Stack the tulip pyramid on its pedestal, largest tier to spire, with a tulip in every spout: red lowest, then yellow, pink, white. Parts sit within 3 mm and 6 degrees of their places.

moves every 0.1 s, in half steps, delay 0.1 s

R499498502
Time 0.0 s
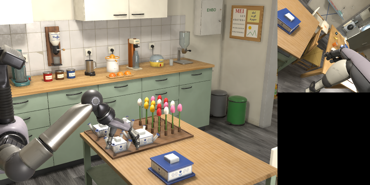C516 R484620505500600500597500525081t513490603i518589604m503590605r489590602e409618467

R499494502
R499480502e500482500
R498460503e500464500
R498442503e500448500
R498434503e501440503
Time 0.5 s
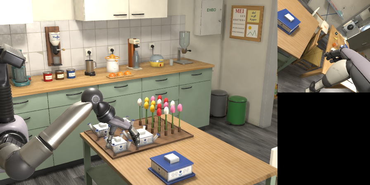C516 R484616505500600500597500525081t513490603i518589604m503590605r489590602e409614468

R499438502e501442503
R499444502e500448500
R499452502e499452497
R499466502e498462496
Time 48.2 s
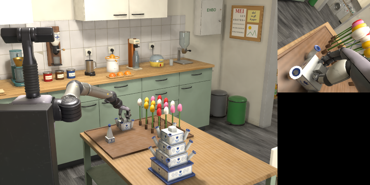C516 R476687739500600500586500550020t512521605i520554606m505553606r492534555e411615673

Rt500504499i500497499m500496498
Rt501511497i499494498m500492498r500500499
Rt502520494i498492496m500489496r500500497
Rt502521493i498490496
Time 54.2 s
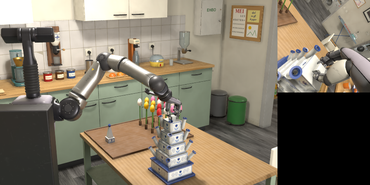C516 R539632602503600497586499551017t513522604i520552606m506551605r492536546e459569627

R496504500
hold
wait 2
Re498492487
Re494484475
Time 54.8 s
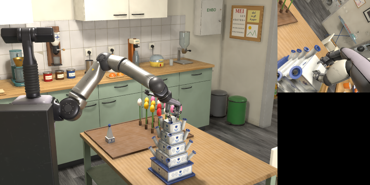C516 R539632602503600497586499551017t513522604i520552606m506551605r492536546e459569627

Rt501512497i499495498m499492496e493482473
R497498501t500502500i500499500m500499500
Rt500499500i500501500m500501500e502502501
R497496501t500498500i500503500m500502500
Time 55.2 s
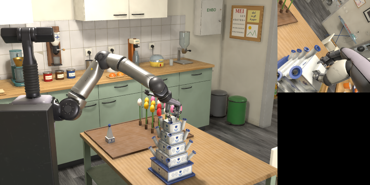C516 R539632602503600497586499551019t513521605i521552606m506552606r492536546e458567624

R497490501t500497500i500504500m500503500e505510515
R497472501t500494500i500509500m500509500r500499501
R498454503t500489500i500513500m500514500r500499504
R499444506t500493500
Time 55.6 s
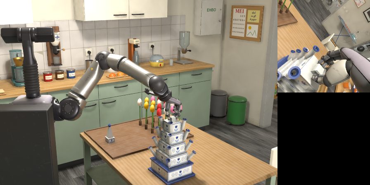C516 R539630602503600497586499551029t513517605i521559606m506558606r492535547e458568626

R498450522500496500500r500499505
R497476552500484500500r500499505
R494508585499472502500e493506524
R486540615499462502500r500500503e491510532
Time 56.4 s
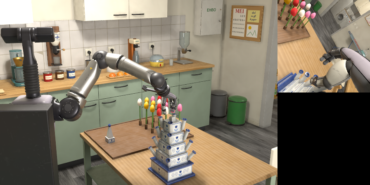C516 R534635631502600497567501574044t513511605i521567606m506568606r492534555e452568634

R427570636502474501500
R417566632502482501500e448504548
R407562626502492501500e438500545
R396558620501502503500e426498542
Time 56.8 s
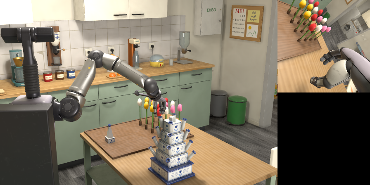C516 R522646652502600498558500582044t513511605i520568606m506568606r492534555e444569642

R386554614501512503500e413498541
R377550606502520501500e396504545
R370546597502528501500e380512545
R362542588502534501500
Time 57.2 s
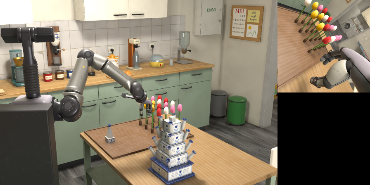C516 R503655671501600499565500576044t513511605i520568606m506568606r492534555e428569649

R355538579502538501500
R350536569502540501500e382498491
R357532557500540500500e423474461
R378524541500534500500e468462448
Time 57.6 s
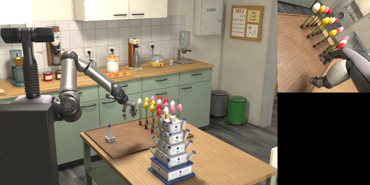C516 R482661682500600500578500562044t513511605i520568606m506568606r492534555e411571651

R399520529500524500500e539444435
R405518523502514501500e542456448
R408520522
R421522516
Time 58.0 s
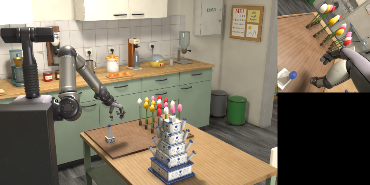C516 R463665688500600499586500550044t513511605i520568606m506568606r492534555e411563642

R441522509e477508507
R463520504500500500500e492508509
R483516501e508504507
R494510499e509502505
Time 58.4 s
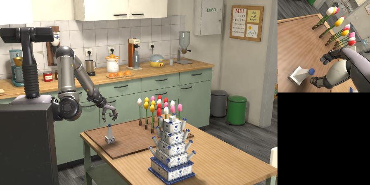C516 R456668689500600500587500550044t513511605i520568606m506568606r492534555e409564643

Re505502503
hold
hold
hold
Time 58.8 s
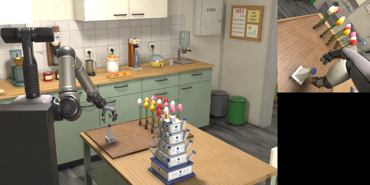C516 R455669689500600500587500550044t513511605i520568606m506568606r492534555e409564643

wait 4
R499498497
hold
hold
hold
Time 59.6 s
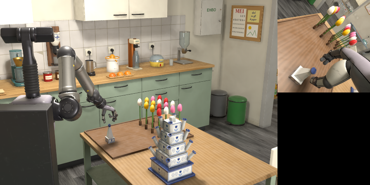C516 R456669689500600500586500550044t513511605i520568606m506568606r492534555e409564643

hold
R498526499t500505500i500495500m499494500e525510517
R497550501e556518531
R499566502t500505500i500495500m500494500
R498564503t500504500i500494500m500494500
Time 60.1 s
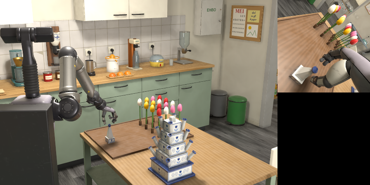C516 R455674688500600499587500550036t513515605i520563606m505563606r492534555e416566647

R499554502t499504500i500494500m500494500
R497542501503500499500t499504500i500494500m500494500
R496526500t500504500i500493500m500494500
Rt500505500i500493500m500494500
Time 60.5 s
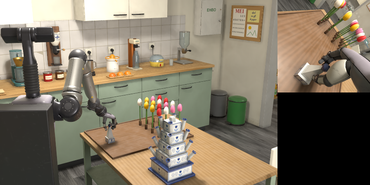C516 R456683689500600500587500550025t512519605i520557606m505556606r492534555e424570651

Rt500505500i500493500m500494500
Rt500505500i500493500m500494500
Rt500503500i500496500m500499500
Rt500506498i500496498m500497498
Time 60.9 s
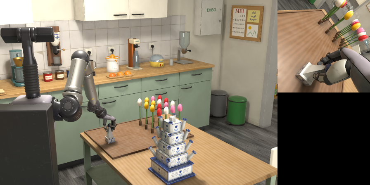C516 R456684689500600501587500550016t513522605i520551606m505551606r492534555e425571652

R498500499t501512497i499495497m500495497r500500498
Rt502516495i499493497m500493496
Rt502515496r500500497
Rt502515496i499492498m499492497
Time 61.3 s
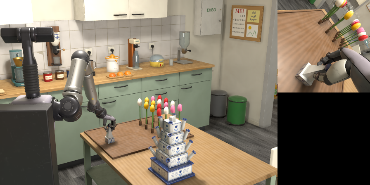C516 R456684689500600500587500550014t513524604i520550605m506550605r492534553e425571652

R498486499r500500498
R498464499r500500498
R504444498
R514430499i498492497r500500498
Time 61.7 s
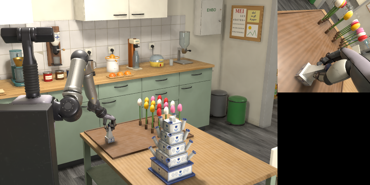C516 R456681689500600500586500550013t513523605i521549606m505550606r492534551e422568649

R541422497498500499500
R581414497r500501498
R612408495
R632408490
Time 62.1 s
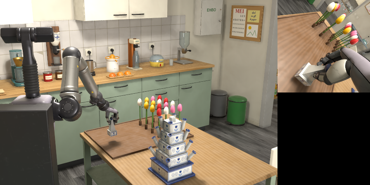C516 R464669689500600499587500550013t513523605i520549606m505549606r492535549e412565645

R639410480m500493497r500501498e504510514
R643412471e539504509
R645412460e557498501
R642412449e570494492
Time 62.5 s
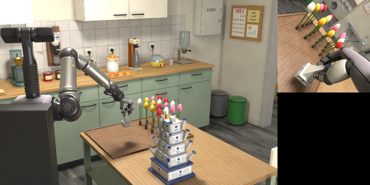C516 R487655686500600500586500550013t513523605i520549606m506550606r492536547e415566647

R635412436e573490483
R628410425e575488475
R619410413e572484466
R610410400e569484457
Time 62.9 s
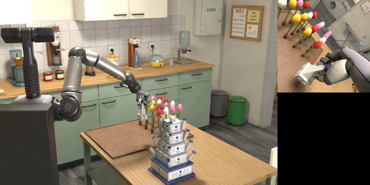C516 R510640676500600500586500550013t513523605i520549606m506550606r492536547e427564643

R597410388e564482447
R584410378e556480440
R573412369e550480435
R561416362e545488448
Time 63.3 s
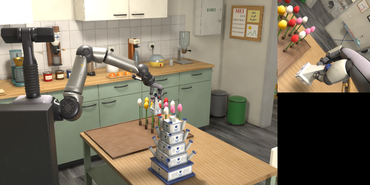C516 R526626658500600500586500550013t513523605i520549606m506550606r492536547e437561634

R550422353e541498462
R540428350e542506476
R532434344e547512484
R524442342e553514481
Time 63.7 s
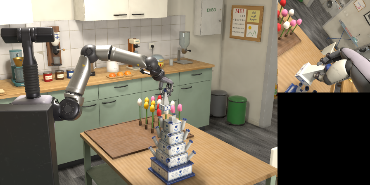C516 R535614634500600500587500550013t513523605i520549606m506550606r492536547e443561629

R518454348e556516475
R513470361e557518471
R508488388e550518474
R504502423e536514479
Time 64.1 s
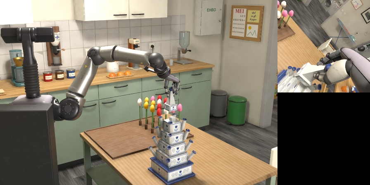C516 R538607610500600500586500550013t513523605i520549606m506550606r492536547e452563624

R500510456
R498512480
R496510491
hold
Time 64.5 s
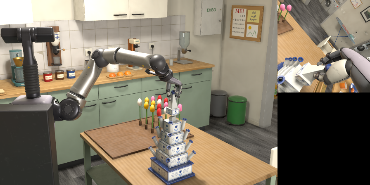C516 R539608602500600500586500550013t513523605i520549606m506550606r492536547e454564623

hold
hold
hold
Rt503516495
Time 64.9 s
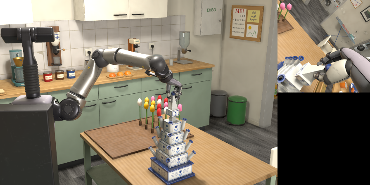C516 R539609602500600500586500550013t513523605i520549606m506550606r492536547e454564623

hold
R496498502
hold
hold
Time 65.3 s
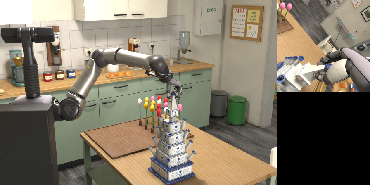C516 R539609602500600500587500550013t514524605i520550606m506550606r492536547e454564623

R496496502
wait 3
R497498501500498500500
R497502501t501515495
R499508502499496502500
R499510502e511508502
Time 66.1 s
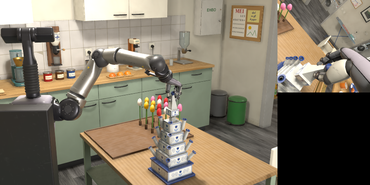C516 R539609602500600500586500551013t514524604i520550606m506550606r492536547e454564623

R499510502e512510507
R497510501e511512513
R497510501e511512513
R497510501e510510511
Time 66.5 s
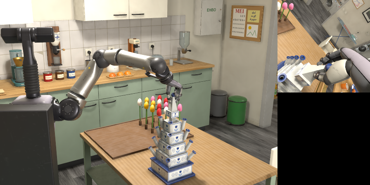C516 R539611602500600499586501552013t513524604i520549606m506550606r492536547e456566624

R497510501
R497510501
R497510501
R497510501
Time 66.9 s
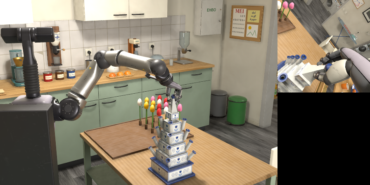C516 R539613602500600499585501552013t513524604i520549606m506550606r492536547e457567625

R497512501
R497512501
R497510501
R497506501
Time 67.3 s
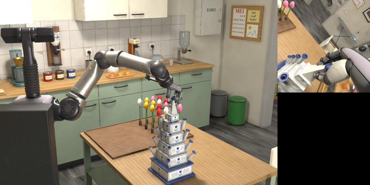C516 R539616602500600499585501552013t513524604i520549606m506550606r492536547e457567625

hold
hold
hold
Rt500512497i499493498m499495498
R497496501t500505499i499497499m500498499
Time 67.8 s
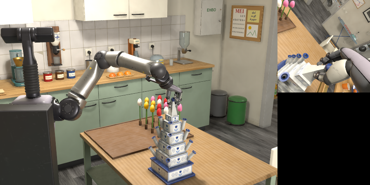C516 R539616602500600499586501552013t513524604i520549606m506550606r492536547e457567625

Rt500499500i500501500m500501500
R497492501t500498500i500502500m500502500
R497476501t500497500i500503500m500503500
R497456501t500496500i500504500m500504500
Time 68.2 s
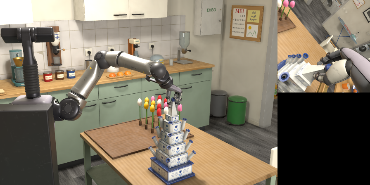C516 R539616602500600499586501552017t513521605i520551606m506551606r492536547e457567625

R497432501t500490500i500513500m500513500r500499503
R497420501t500485500i500518500m500517500r500498505e499496490
R496436502t500490500i500515499m500515499r500498506
R498462503r500499505
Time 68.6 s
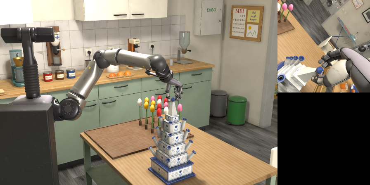C516 R539607602500600499585501552036t513513605i520562606m506562606r492535549e456566624

Rr500500504
hold
hold
hold
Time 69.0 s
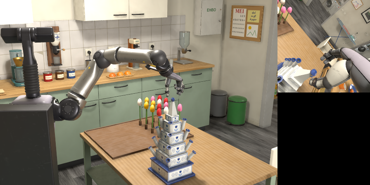C516 R539603602500600499586501552050t513508605i520570605m506571605r492534555e456566623

hold
B506502500
B516505500
B528508500
B538511500
